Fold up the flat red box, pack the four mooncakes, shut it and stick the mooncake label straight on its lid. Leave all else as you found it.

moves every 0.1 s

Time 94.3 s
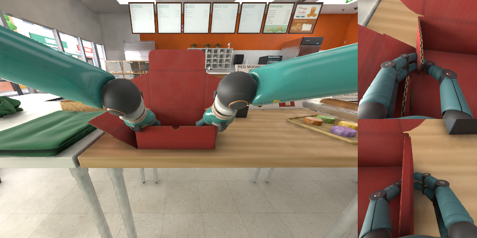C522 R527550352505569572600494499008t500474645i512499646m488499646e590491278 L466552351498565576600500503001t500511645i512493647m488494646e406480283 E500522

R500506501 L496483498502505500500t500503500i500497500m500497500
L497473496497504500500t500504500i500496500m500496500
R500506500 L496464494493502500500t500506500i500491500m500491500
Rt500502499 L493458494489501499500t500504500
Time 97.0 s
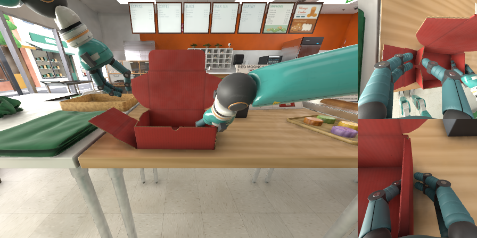C522 R527550352506568573600493499010t500474645i512501646m488501646e589491278 L449517351531583546594466497018t500518646i512483647m488483647e383465268 E500522

Le498523500
L499501501e499522500
Le500523500
L500500500500500499500e501518500
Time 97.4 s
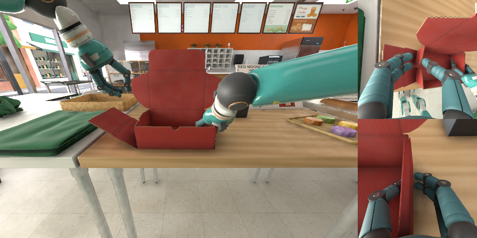C522 R527550352506568573600493499010t500474645i512501646m488501646e590491278 L449517351531583546594466497018t500518646i512483647m488483647e382474268 E500522

L500501500e501509500
hold
hold
L478507502496501495500t500504500i500497500m500497500
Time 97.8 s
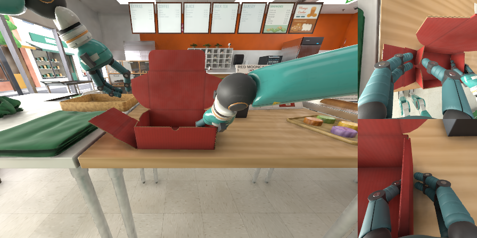C522 R527550352506568573600493499010t500474645i512501646m488501646e589491278 L449517351533583546594465497018t500518646i512483647m488483647e383477268 E500522

L456512503492502489500t500508500i500493500m500492500
L447516503491503487500i500493500
L451519503491504488500
L457527503491504491500
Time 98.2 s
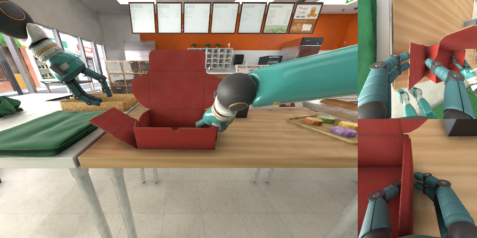C522 R527550352506568573600493499010t500474645i512501646m488501646e590491278 L427524352549581533586449499032t500525646i512476647m488476647e377481262 E500522

L464535502492505493500
L474540502493505494500
L484540502493505494500
L504531501496503496500
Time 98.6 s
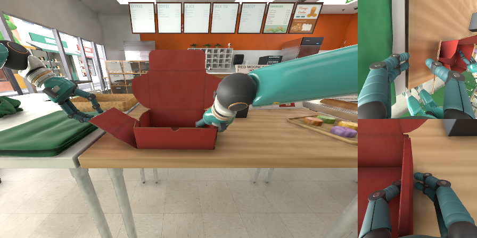C522 R527550352506568573600493499010t500474645i512501646m488501646e589491278 L418541353558579520581441499033t500526646i512476647m488475647e383490266 E500522

L520521501499501498500
R500506500 L517511500
hold
Rt500502500
L500501501
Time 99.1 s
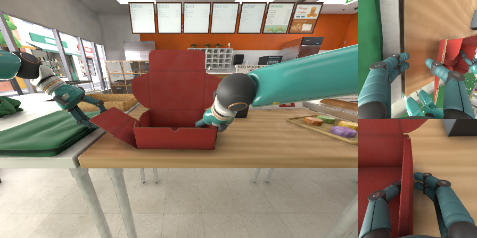C522 R527550352506568573600493499010t500474645i512501646m488501646e589491278 L424545352559578520580440499033t500526646i512476647m488475647e385493267 E500522

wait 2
L500500501
hold
Rt500502499 L500500501
hold
L500500501
hold
L505496501502498496500t500508500i500492500m500493500
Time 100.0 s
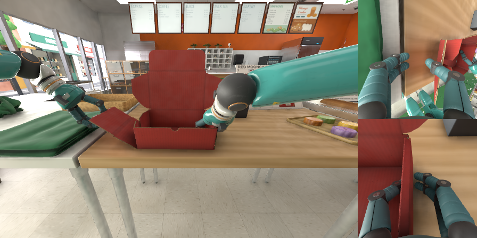C522 R527550352506568573600493499010t500474645i512501646m488501646e589491278 L424544353559578520580440499033t500526646i512476647m488475647e385493267 E500522

L513488500505495491500t500516500i500484500m500484500
L519482499507492487500t500520500i500481500m500482500
L523481499508492486500t500514500
L526484499508492487500
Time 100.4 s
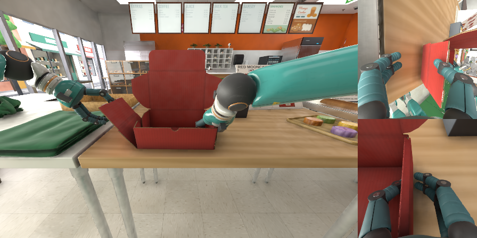C522 R527550352506568573600493499010t500474644i512501646m488501646e589491278 L433536353569563535567426500070t500544646i512457647m488458647e379496260 E500522

L529487499507492489500
L531490499505493491500t500501500
L533492500504495494500
L534494500502497496500
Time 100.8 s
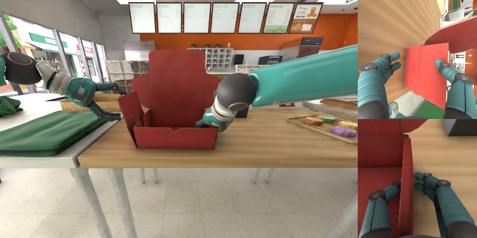C522 R527550352506568573600493499010t500474644i512501646m488501646e589491278 L447531352572552546558419500072t500545646i512456647m488457647e377499256 E500522

L534496501501499498500
L532499501t500501499
Rt500501500 L528503500
L525509500500500502500
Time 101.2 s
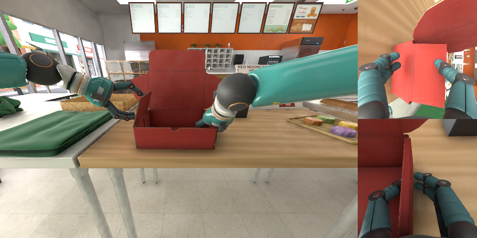C522 R527550352506568573600493499010t500473645i512501646m488501646e589491278 L460531352573551546558418500072t500545645i512456647m488457647e381500260 E500522

L523514501500500506500
L519519501499500511500
Rt500502500 L514522500499500515500
L508519500500500513500
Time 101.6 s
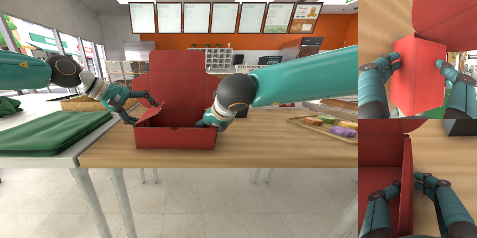C522 R527551352506568573600493499011t500473645i512501646m488501646e589491278 L468539352563562546570429500075t500548645i512456647m488456647e385497265 E500522

L503511501500500507500t500497501
L500504501
Lt500496501
Lt500496500m500499499
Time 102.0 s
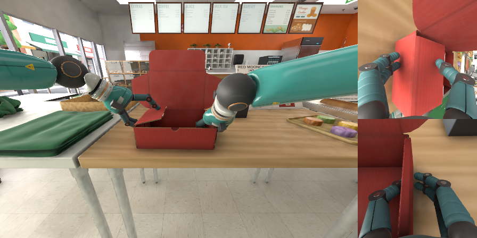C522 R527551352506568573600493499010t500474645i512501646m488501646e589491278 L468541352561564546572431499074t500548646i512456647m488456647e386496267 E500522

L500501501500500507500t500499500i500505500
L502501501500500518500
L504501501500500525500
L505501500501500527500i500505500
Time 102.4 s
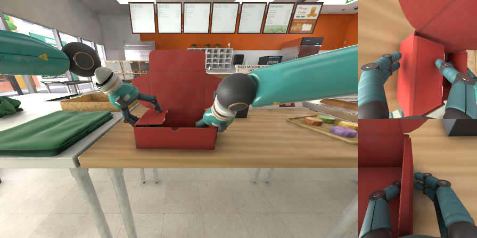C522 R527551352506568573600493499010t500474645i512501646m488501646e589491278 L468541352542578547588453499072t500547645i512460647m488455646e390490271 E500522

L505503500503499527500i500505500
Rt500501499 L505506500506498527500i500501500m500501501
L505509499508498527500t500495500i500502500m500505501
L504509499510498526500t500492500i500503499m500507500
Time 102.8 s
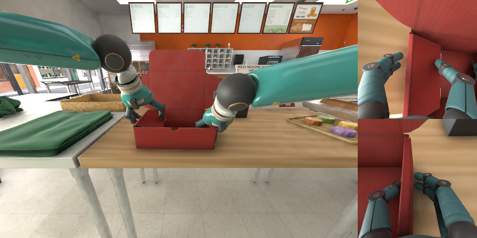C522 R527551352506568573600493499011t500473644i512501646m488501646e589491278 L469543352509583556600491498067t500545645i512463647m488457647e400485279 E500522

L503509499510499526500t500494500m500505500
L502510500510500526500t500494500i500505500m500505500
L502507500508501520500t500495500i500505500m500505500
Rt500502500 L501504500504500509500t500495500i500505500m500505500
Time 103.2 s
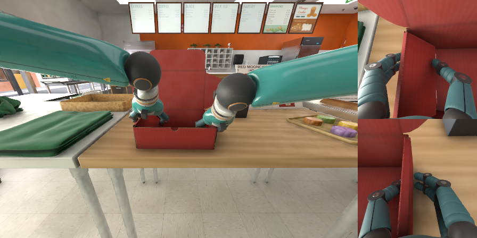C522 R527551352506568573600493499011t500473644i512501646m488501646e589491278 L470546351484573567598522499055t500538645i512468646m488464647e412485284 E500522

L499502501501500502500t500495499i500505499m500505499
L499501501t500494499i500507499m500505499
Lt500493499i500507499m500505499
Lt500495500i500506500m500503500
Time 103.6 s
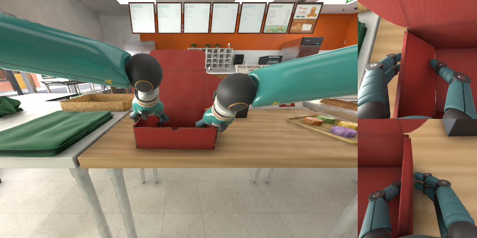C522 R527550352506568573600493499010t500474645i512501646m488501646e589491278 L470546352484573567597523499048t500534645i512470646m488469646e413486284 E500522

Lt500498500i500505500
Li500504500m500499501
L499503500499500498500t500493499i500510498m500504500
L496506501498500495500t500490498i500512497m500506499
L493508501498500493500t500488498i500514497m500509498
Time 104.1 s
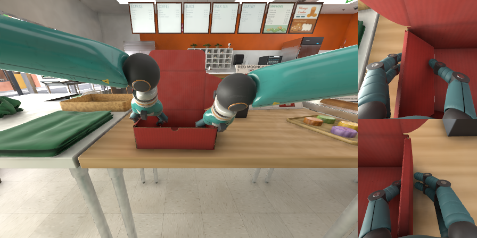C522 R527551352506568573600493499010t500474645i512501646m488501646e589491278 L469547352487574566598519499042t500531645i512473646m488472646e411486283 E500522

L493507501498500493500t500488497i500513497m500508498
L493507501498500493500t500489498i500512498m500508499
L493507500497500493500t500489498i500512498m500508499
L493507500497499492500t500492499
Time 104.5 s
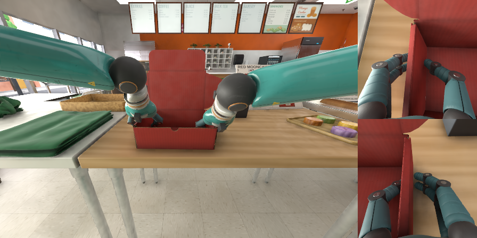C522 R527551352506568573600493499010t500474645i512501646m488501646e589491278 L466550352495577563600508499021t500521643i512484644m488482644e405488281 E500522

L493507501498499492500t500497500i500505499m500502500
L494506501498500495500t500496500i500506500m500503501
Lt500493498i500505499m500504499
Lt500491497i500506499m500506499
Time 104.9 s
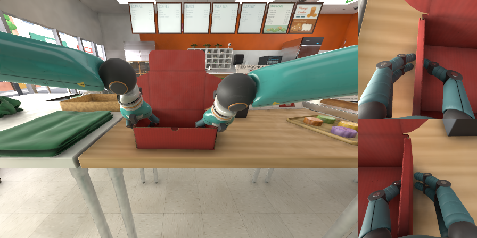C522 R527551352506568573600493499010t500474645i512501646m488501646e589491278 L465552352500579561600500499011t500517643i512490644m488486644e402489279 E500522

L499500501t500494498i500503499m500503499
Lt500496500i500504500m500502501
Lm500501501
Lt500496499i500505499m500502500
L499500500t500494498i500506498m500503499
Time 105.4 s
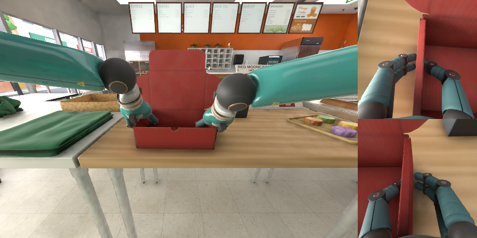C522 R527551352506568573600493499010t500474645i512501646m488501646e589491278 L464551352500579561600501499006t500514643i512492645m488490644e402489279 E500522

L499499500501500499500
hold
L500499501502500500500t500491497i500508498m500504499
L500499501503500500500t500489495i500509496m500506498
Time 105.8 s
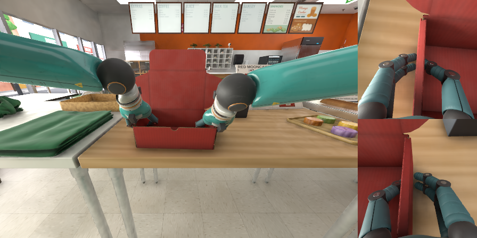C522 R527551352506568573600493499011t500473645i512501646m488501646e589491278 L464551352500578563600500499005t500514644i512492645m488491644e401489279 E500522

L500500500502500500500t500488495i500511496
L500499500502500500500t500487495i500512495m500507498
L500499500502500500500t500486494m500507497
L500499500503500500500t500488495m500507498
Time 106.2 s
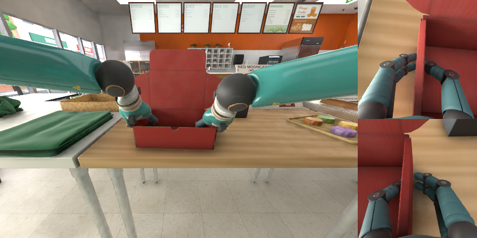C522 R527551352506568573600493499011t500473645i512501646m488501646e589491278 L464550352501575566600500499004t500513644i512492645m488491644e401489278 E500522

Lt500486494i500513494
Lt500488495i500512495
Lt500486494i500513494m500507497
Lt500484492i500515493m500509496
Lt500487494i500512494m500506497
L500501501502500502500t500486494i500513494m500507498
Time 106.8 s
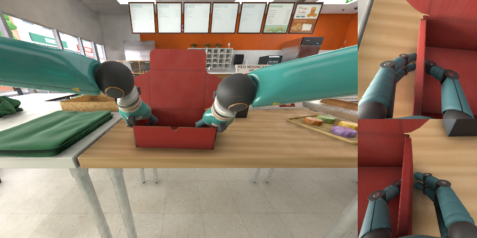C522 R527551352506568573600493499011t500473645i512501646m488501646e589491278 L464550352500574567600500499004t500513644i512493646m488491644e400490278 E500522

L500502501505500504500t500488494i500512494m500506498
L500504500506501505500
L500504500507501505500
L500504501506500503500
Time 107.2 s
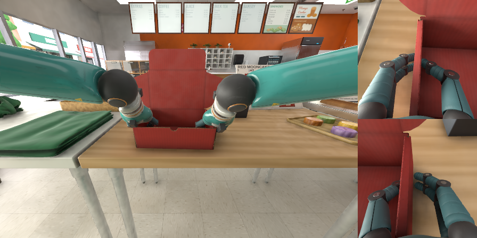C522 R527551352506567574600493499011t500473645i512501646m488501646e589491278 L464551352496569573600507498004t500513644i512492646m488492644e402491278 E500522

L500507501t500486494i500514493
L500510502502500501500t500484493i500516492m500508497
L500512502t500482491i500518491m500509496
L499512501t500481491i500519490m500510496
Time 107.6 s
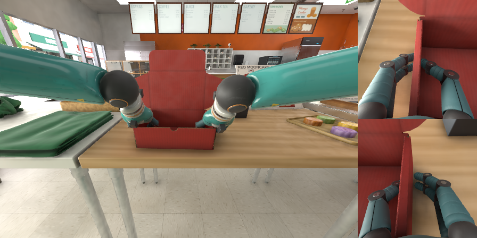C522 R527551352506568573600493499011t500473645i512501646m488501646e589492278 L464551352496570572600507498004t500513644i512492646m488492644e402491279 E500522

Rt500503499 L499512501t500480490i500517492m500513494
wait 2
Lt500483492i500516493m500511496
L499512501t500488495i500512495m500507498
L499513501t500491496i500510496m500505498
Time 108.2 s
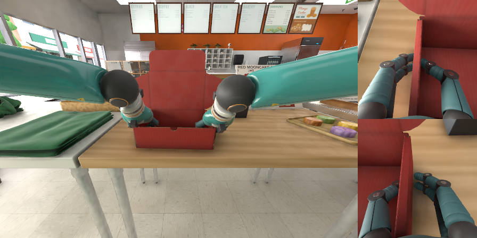C522 R527551352506568573600493499011t500473645i512501646m488501646e589492278 L464551352496570571600507498004t500513644i512492646m488492645e402491279 E500522

Lt500493497i500508497m500503499
L499514501t500495498i500506497m500502499
Lt500496499i500506498m500501500
Lt500497499i500505498m500501500
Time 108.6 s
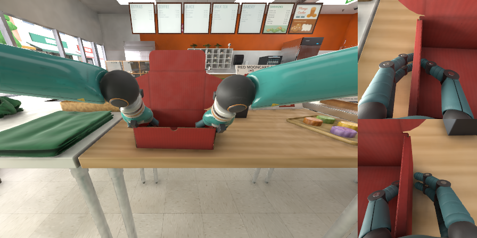C522 R527551352506568573600493499011t500473645i512501646m488501646e589492278 L465552352496570571600507498005t500513644i512491646m488491645e402491279 E500522

Rt500504499 Lm500500501
Lt500498499
Li500504499
Rt500500499i500504500m500504500 Lt500499500i500503499
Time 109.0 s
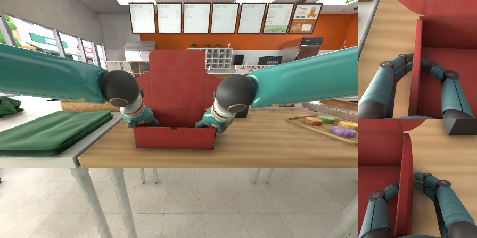C522 R527551352506568573600493499011t500473645i512501646m488501646e589492278 L465552352496570571600507498006t500514644i512491646m488490646e402491279 E500522

R499506501t500495500i500517500m500517500 Lt500499500i500501500m500500499
R498508502t500493501i500520501m500520501 Lt500501500i500499500m500499500
R497510502502500499500t500493501m500517501 Lt500502500i500498500m500498500
R497512502t500494501m500510501 L499515501t500503500i500497500m500496500
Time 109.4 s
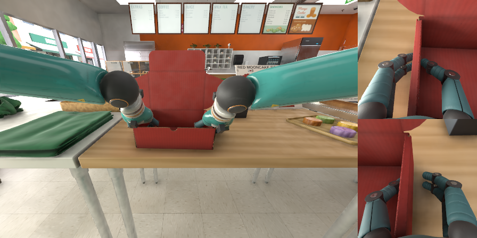C522 R527552352504568573600494500037t500465645i512520646m488519646e589492278 L465552353496570572600507498010t500515644i512489647m488489646e402492279 E500522

Rt500496500i500504500 Lt500504500i500496500m500495500
Ri500502500 L498514500t500507501i500488500m500491501
R498510502502502497500m500502500 Li500487500m500492501
R498509502t500501500m500502500 Li500488499m500493501
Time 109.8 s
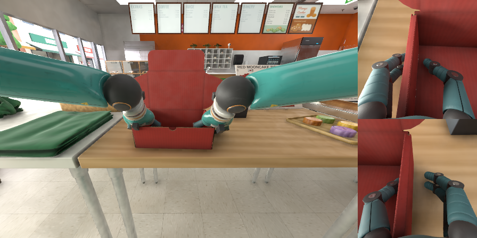C522 R526552352504568573600494500044t500462645i512522646m488523646e589492278 L465553352495569572600508499026t500522645i512477647m488480646e403492279 E500522

R498504501502502498500 L495502501504500499500t500502500i500497499
R498498501502502500500t500502500 L496495500503500498500i500501500m500498500
R498492501503501501500t500503500 L497490500503501497500t500501500
R499485500502501501500 L499484499502501496500
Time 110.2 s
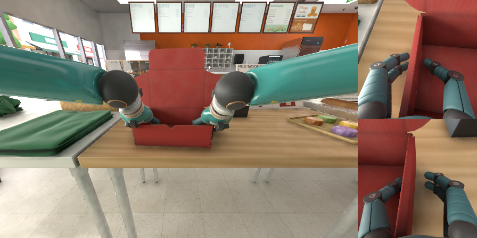C522 R525549352504567574600495499043t500463646i512522646m488523646e589491278 L464549352497567574600506499029t500523645i512476646m488478647e402492278 E500522

R499479497498501502500t500503500 L500478496498501496500i500501500e492482500
R499473495495501503500t500503499 L500471494493500497500i500501500e493475501
R500464493491500503500 L499463493489500497500e493470501
R504457492487500502500t500504499i500496499m500497499 L495459491486500497500
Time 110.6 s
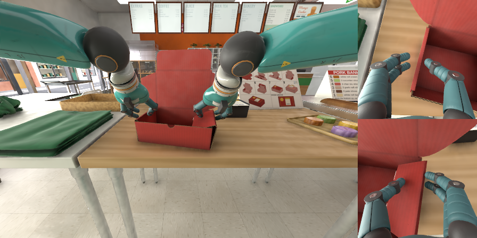C522 R525534350502574567600499499040t500466645i512523647m488523646e591483279 L464535349500575566600501499029t500524645i512477646m488478647e398482278 E500522

R518465490481501501500t500503500 L480468491481500499500
R534475491477501501500t500503500 L466478491477500500500
R542481492475500501500t500503500m500498500 L459483492476500500500
R540484492477500501500 L461485492477500500500
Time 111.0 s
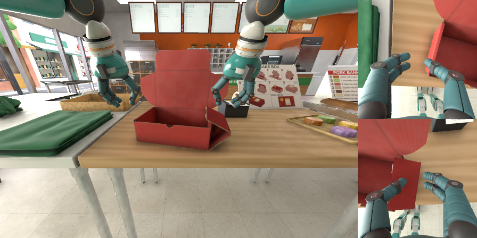C522 R540523345501592540600499498033t500469645i512520646m488520646e598471276 L449524345500592539600501499029t500524645i512477646m488478647e392470275 E500522

R525491495485500501500t500504501i500503501m500502501 L476492495485500499500
R508498498t500504501 L492499498
Rt500504501
Rt500502500
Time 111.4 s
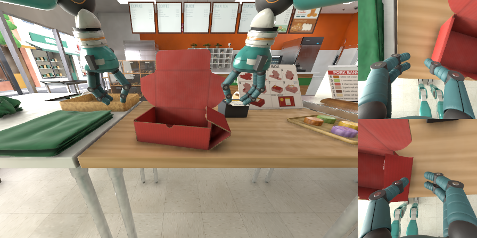C522 R544521343500595531600500498031t500474646i512522647m488522646e599468275 L445523344500595531600500499029t500524645i512477646m488478647e391468274 E500522

Rt500503499i500498500m500498500
Rt500503500i500501500m500501500
Rt500502500
R501502499i500501500 L500502499
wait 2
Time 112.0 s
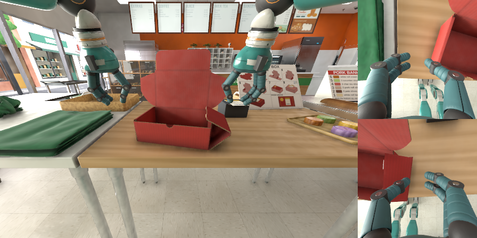C522 R544522343501595531600500498029t500476645i512523647m488523646e600468275 L445523344500595531600500499029t500524645i512477646m488478647e391468274 E500522

hold
L515507511507505500500
L531512521515510499500
R500502500 L538514524518512498500
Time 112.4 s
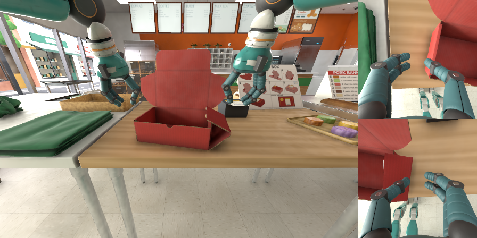C522 R544522343501595531600500498029t500476645i512523647m488523646e600469275 L454526350505590543599500490029t500524645i512477646m488478647e393470276 E500522

L536513524519511498500
L527518520517509498500
L519523516514506499500
L510528512512503499500
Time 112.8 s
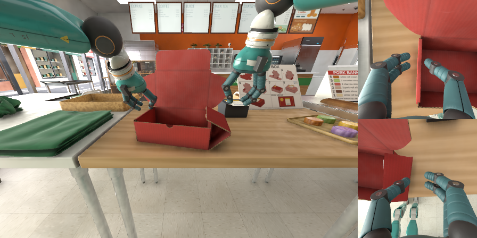C522 R544522343501595531600500498029t500476645i512523647m488523646e600469275 L465534358513578562598501478029t500524645i512477646m488478647e398478278 E500522

L505531508510501499500
L503532506509500499500
L503531507509500500500
L502526505507500500500
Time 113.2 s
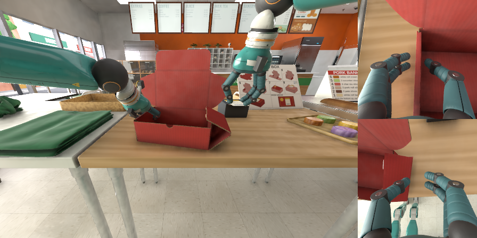C522 R544522343501595531600500498029t500476645i512523647m488523646e600469275 L467547361514569571597504478029t500524645i512477646m488478647e399489277 E500522

L500518503
L500513501
L499511500
L499513500
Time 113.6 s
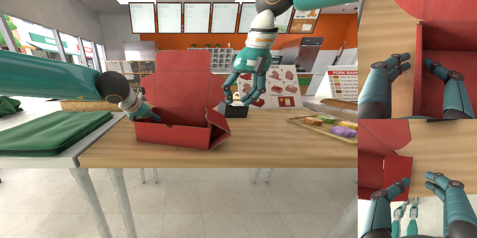C522 R544522343501595531600500498029t500476645i512523647m488523646e600469275 L467551362514568572597503478029t500524645i512477646m488478647e400493277 E500522

L500516500
L499515500
hold
hold
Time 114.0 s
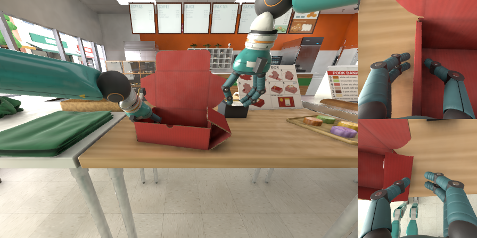C522 R544523343501595531600500498029t500476645i512523647m488523646e599469275 L467552362514570570597503477029t500524645i512477646m488478647e401493278 E500522

L498513501504499500500
hold
hold
hold
L499506501505499501500
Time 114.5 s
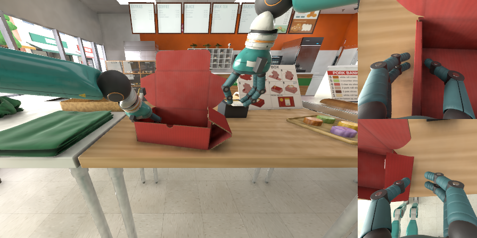C522 R544522343501595531600500498029t500476645i512523647m488523646e599469275 L467552362514570570597503477029t500524645i512477646m488478647e401493278 E500522

L500501500506500502500
L502500500506500504500
L503501499505499505500
L503505499
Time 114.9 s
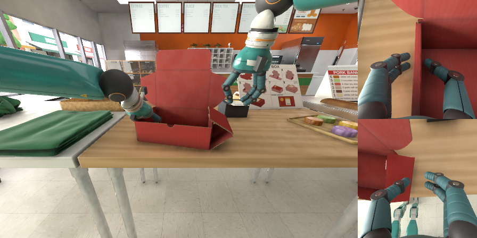C522 R544522343501595531600500498029t500476645i512523647m488523646e600469275 L467551362510569572597509478029t500524645i512477646m488478647e402493278 E500522

L502510500503500501500
L501514500
L501517499
L500517500
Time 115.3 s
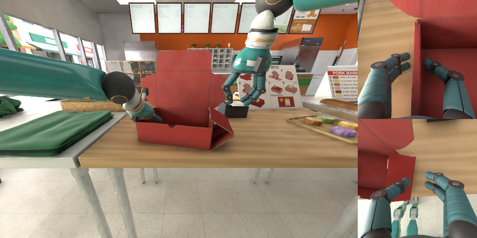C522 R544522343501595531600500498029t500476645i512523647m488523646e599469275 L468551362511569572597510477029t500524645i512477646m488478647e403493278 E500522

L499516500
hold
hold
hold
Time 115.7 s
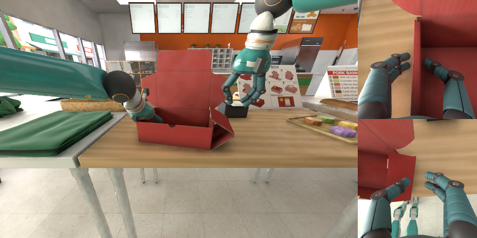C522 R544522343501595531600500498029t500476645i512523647m488523646e599469275 L468552362510570571597509477029t500524645i512477646m488478647e403493279 E500522

Rt500496500i500504500m500504500 L498512501504499499500t500496500i500504500m500504500
Rt500487500i500513500m500513500 L498509500503498498500i500505500m500505500
Rt500480500i500521500m500520500 L499506501503498497500t500496500m500505500
Rt500483500m500518500 L499504501502499497500t500496500i500505500m500505500
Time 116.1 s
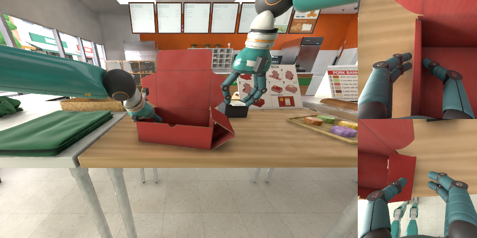C522 R544522343501595531600500498050t500465646i512533647m488533647e600469275 L468552361511571569597507478021t500520645i512481646m488482647e403493279 E500522

Rt500489500 L499503500t500496500i500505500m500505500
L499503501t500496500i500505500m500505500
Lt500496500i500505500m500505500
Lt500496500i500505500m500505500
